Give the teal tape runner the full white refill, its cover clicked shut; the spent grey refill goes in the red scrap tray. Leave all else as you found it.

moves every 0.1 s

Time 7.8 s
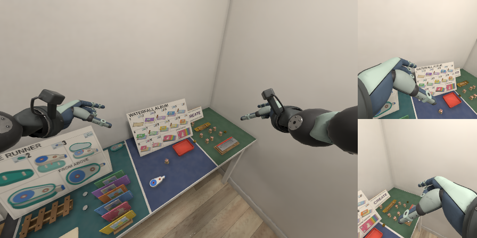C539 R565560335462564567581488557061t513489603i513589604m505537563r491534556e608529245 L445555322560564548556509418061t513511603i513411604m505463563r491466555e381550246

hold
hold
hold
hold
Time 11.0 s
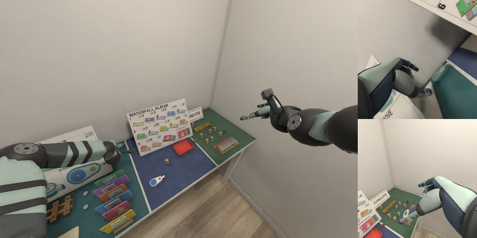C539 R565561336462564567581488557061t513489603i513589604m505537563r491534556e608529246 L401653366470590531548542423037t513495604i513426605m505463562r491466556e401568291

L484522525490500493500
L486519521491500494500
L490515516493500495500
L494509510496500496500
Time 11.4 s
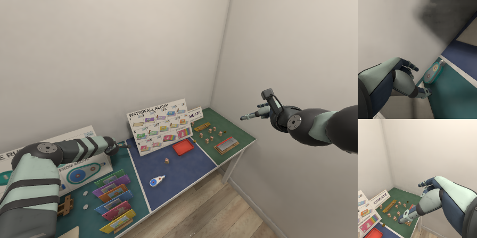C539 R565561336462564567581488557061t513489603i513589604m505537563r491534556e608529245 L396661374477595519551529419037t513495604i513426605m505463562r491466556e406573295

L497504504498501498500
hold
L499499499500500500500
hold
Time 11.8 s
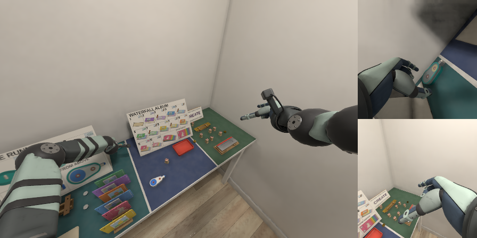C539 R565561335462564567581488557061t513489603i513589604m505537563r491534556e608529245 L395662375479596518551526418037t513495604i513426605m505463562r491466556e406574296

hold
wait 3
L501498498
hold
hold
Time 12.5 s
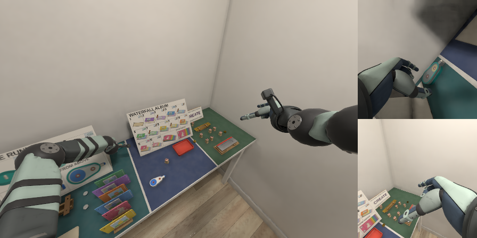C539 R565561336462564567581488557061t513489603i513589604m505537563r491534556e608529245 L396662375479596518551526418037t513495604i513426605m505463562r491466556e406574295

hold
L499500500499500499500
L498501503498500499500
L496504509495499497500
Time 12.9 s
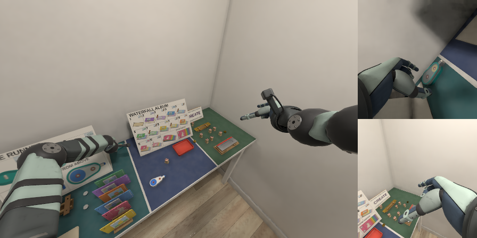C539 R565561336462564567581488557061t513489603i513589604m505537563r491534556e608529246 L395663376480597515551523417037t513495604i513426605m505463562r491466556e407574296

L493507514492499495500
L493509517491500494500
L494510516491500495500
L496510511494500496500
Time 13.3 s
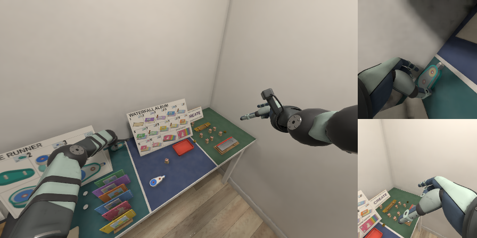C539 R565561336462564567581488557061t513489603i513589604m505537563r491534556e608529245 L392667382488599503553509416037t513495604i513426605m505463562r491466556e416583301

L498510505497500498500
L499509501
L500508499
L500505498
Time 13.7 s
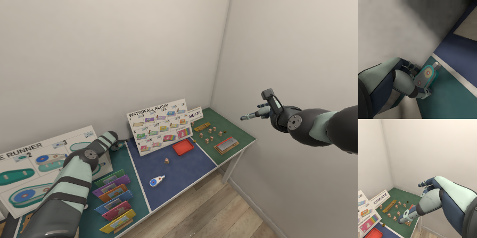C539 R565561335462564567581488557061t513489603i513589604m505537563r491534556e608529245 L392672384490599500553505415037t513495604i513426605m505463562r491466556e421590302

L500502498
L500500498
hold
hold
Lt500498500i500503500
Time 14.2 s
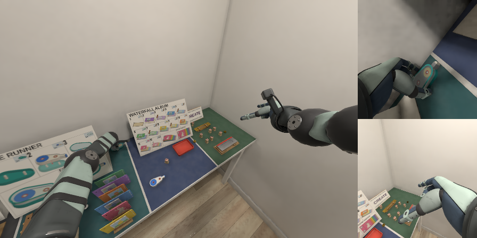C539 R565561335462564567581488557061t513489603i513589604m505537563r491534556e608529245 L392673384489599500553505416037t513495604i513426605m505463562r491466556e421591302

Lt500494500i500506500
hold
Li500506500
Lt500496500i500505500
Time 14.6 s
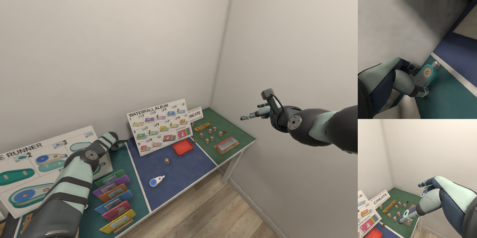C539 R565561335462564567581488557061t513489603i513589604m505537563r491534556e608529245 L392673384489599500553505416029t513489604i513433605m505463562r491466556e421591302

Li500505500
Lt500501500i499500500
Lt500493499i500507499m500500499r500500499
Lt501485498i501514498m500500497r500500497
Lt501479496i502519496
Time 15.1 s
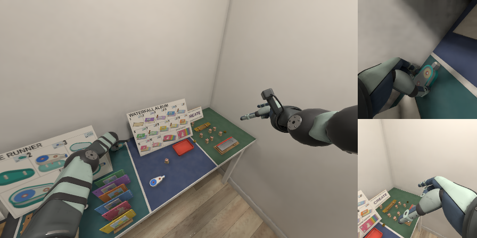C539 R565561335462564567581488557061t513489603i513589604m505537563r491534556e608529245 L392673384489599500553505416027t513488604i513435605m505463562r491466555e421591302

Lm500500497
Lt501479496i502520496m500500497r500500498
Li502521495r500500498
Lm500500497r500500498
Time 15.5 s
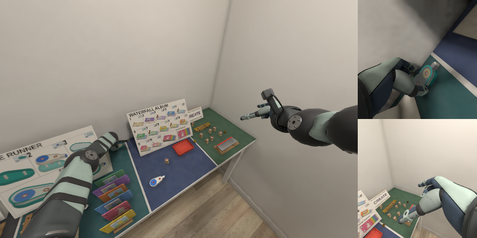C539 R565561335462564567581488557061t513489603i513589604m505537563r491534556e608529245 L392673384489599500553505416025t513487604i513436605m505463558r491466552e421591302

Lr500500498
hold
Rt500502500i500499500 Lm500500498r500500498
R499501499500499500500t500505501i500496501 L500497498
R498502499500498500500t500508501i500492501 L500496498m500500498r500499498
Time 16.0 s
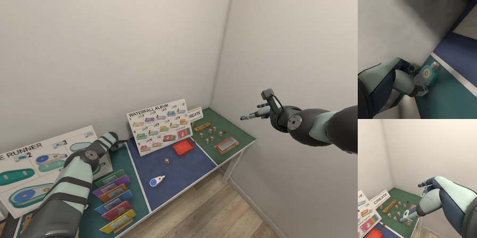C539 R565561336462564567581488558058t513492604i513587604m505537563r491534556e608529245 L392672384489599500553505416025t513487604i512436605m505463555r491466549e421591302

R496506500499496500500t500510501i500490501 L501492496
R494511501499493500500t500507500 L504488492
R492516502499491500500t500505500i500494500e512517509 L508485486500499500500m500499499r500499499
R490519503499489500500t500505500i500495500e514523512 L513484479t501479495i503519495
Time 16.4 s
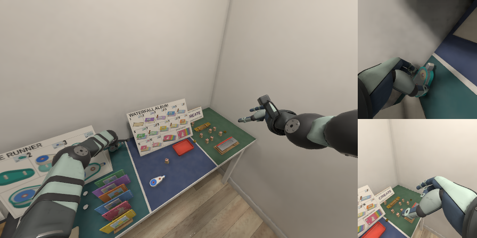C539 R562566336456565562575489565044t513501604i513577605m505537563r491534556e611534247 L393668381489599500554506416022t513485604i512438605m505463554r491465548e416583301

R490522503499488500500t500512500i500488500m500500499r500500499e514524510 L519484472
R490524503499488500500t500502500i500498500m500500499r501500500 L522485466
R489526503498488500500t500501500m500499500r501500500 L524485464e480479485
R489528503498488499500t500497500m500500501r500500501 L525486464
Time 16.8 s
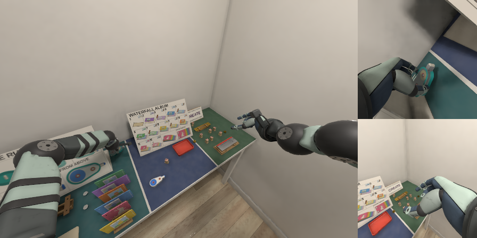C539 R557575338447566553564490576034t513508605i513570605m505537562r492534555e616543250 L401662370489599500554506416022t512485604i514438605m505462553r491464547e406570295

R489530503499487500500 L529487465
R489531504499487500500 L533489467
R490531504498488500500 L539490469
R489532503498488500500 L543492472499501500500
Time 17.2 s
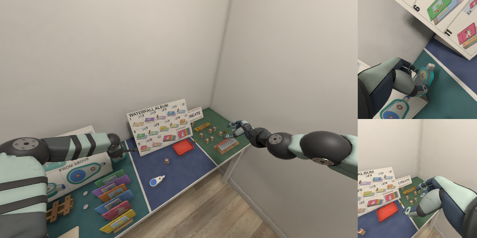C539 R552588340439568540548491587037t513505605i513573605m505537563r492534556e620552253 L414656355489599501554506416022t512485604i514438605m505462553r491464547e404564293

R489532503499488500500 L547494476499503500500
R489532504499489500500 L550496480499504500500
R489533503499489500500 L551498484499506500500e530500517
R490533503499489500500 L553500488500509500500t503479495e537497517
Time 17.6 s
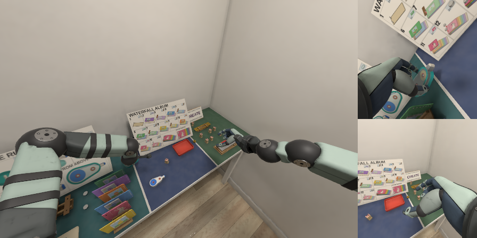C539 R546605342433569526530494595037t513505605i513573605m505537563r492534556e620558258 L438654345489599500548506412022t512485604i514438605m505462553r491464547e415562299

R489533503499489500500 L553501490500510500500e544493516
R489533503499489500500 L553501491500510500500e544493513
R490532503498489500500 L554501491500511500500e547493510
R490533502498490500500 L553501491500511500500e547496507
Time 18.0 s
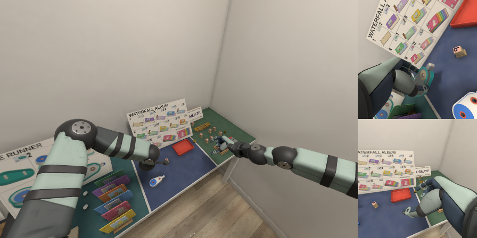C539 R541620343430570512513496599037t513505605i513573605m505537563r492534556e618563264 L462655341489599502533506406022t512485604i514438605m505462553r491464547e435559305

R490533502499490500500 L552502492500510500500
R489533503499491500500 L550503493500509499500
R489533503499491499500 L546506496500507499500
R490533502499491499500 L542510499500505500500
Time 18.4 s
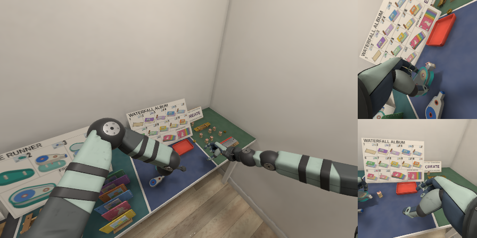C539 R537633344429570502500498600037t513505605i513573605m505537563r492534556e613569273 L481656338490599503521506402022t512485604i514438605m505462553r491464547e453561306

R491533502499492500500 L539513502500503500500
R491532502499492500500 L535514504
R492527502500493500500 L529513505
R493521501500495500500 L523510504
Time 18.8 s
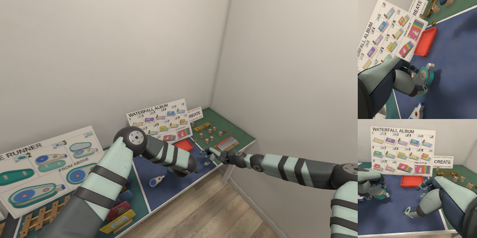C539 R533649345430570491486499599037t513505605i513573605m505537563r492534556e608575281 L499663340490599503518505402022t512485604i514438605m505462553r491464547e467568305

R495514500500497499500 L514506502
R497507499500498499500 L506503500
L502501499t503479495
R499499499
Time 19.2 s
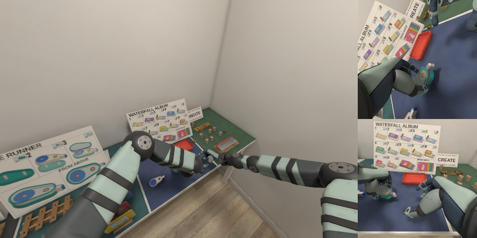C539 R532654346431571488482500598037t513505605i513573605m505537563r492534556e606578283 L504665341490599503518505402022t512485604i514438605m505462553r491464547e471571304

hold
hold
hold
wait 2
R498498498 L497499499
